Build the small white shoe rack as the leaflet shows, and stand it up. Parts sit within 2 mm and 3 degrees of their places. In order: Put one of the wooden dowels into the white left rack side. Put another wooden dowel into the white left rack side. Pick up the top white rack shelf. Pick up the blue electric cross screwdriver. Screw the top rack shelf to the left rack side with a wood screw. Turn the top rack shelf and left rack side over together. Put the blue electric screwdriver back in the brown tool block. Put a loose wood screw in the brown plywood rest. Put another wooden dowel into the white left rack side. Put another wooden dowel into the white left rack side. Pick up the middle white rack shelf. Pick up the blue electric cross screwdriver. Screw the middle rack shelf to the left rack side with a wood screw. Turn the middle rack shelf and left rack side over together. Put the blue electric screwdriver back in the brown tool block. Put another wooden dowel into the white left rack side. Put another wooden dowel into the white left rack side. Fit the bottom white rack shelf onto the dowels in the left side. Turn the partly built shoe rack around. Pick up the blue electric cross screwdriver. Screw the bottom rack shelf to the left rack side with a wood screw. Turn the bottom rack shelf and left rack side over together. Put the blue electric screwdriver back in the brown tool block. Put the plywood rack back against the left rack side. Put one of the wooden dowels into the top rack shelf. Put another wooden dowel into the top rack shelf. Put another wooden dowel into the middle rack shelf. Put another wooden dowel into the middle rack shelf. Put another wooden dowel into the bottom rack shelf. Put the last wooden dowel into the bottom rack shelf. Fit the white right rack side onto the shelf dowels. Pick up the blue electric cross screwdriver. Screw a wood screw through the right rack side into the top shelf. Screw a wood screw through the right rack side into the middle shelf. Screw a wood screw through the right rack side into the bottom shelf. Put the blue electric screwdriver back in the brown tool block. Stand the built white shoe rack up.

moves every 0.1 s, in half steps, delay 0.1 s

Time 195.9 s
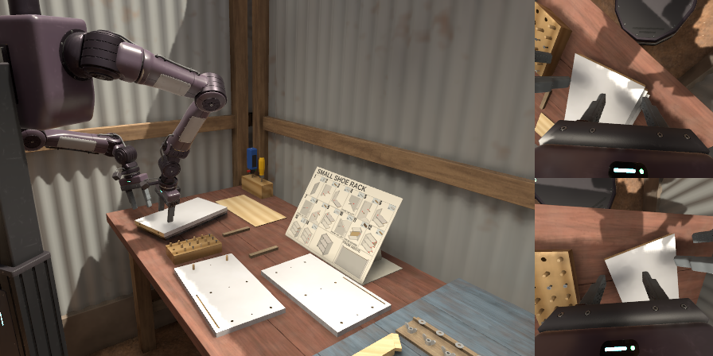C518 R402656600482596522439472574066e455535550 L374656622525596487411528537064e294575588

R500528500 L496518503
R500522498 L496526501
R498512498 L498526498
L500520498
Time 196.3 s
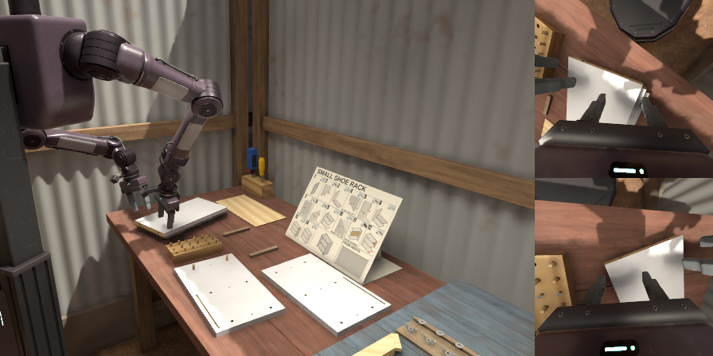C518 R402663600482596522439471574066e452540551 L374660623526596487414529543064e294574589

L499512496
R500498498
hold
hold
